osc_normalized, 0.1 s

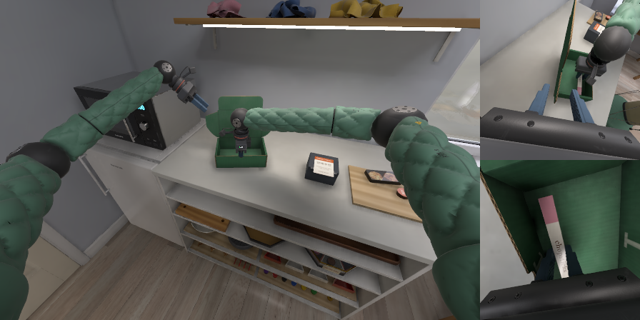R 830 -3 26, 0 0 -100, 100 2 0, 21. L 946 164 238, 0 -71 -70, -100 0 0, 40. Base. Head 0 38. Camera 154 2 559, 78 0 -62, 0 -100 0

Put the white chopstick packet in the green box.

[0.000, 0.001, -0.006, 0.000, 0.000, 0.000, 0.34, 0.000, 0.000, 0.000, 0.000, 0.000, 0.000, 0.27, 0.000, 0.000, 0.000, 0.000, 0.000]
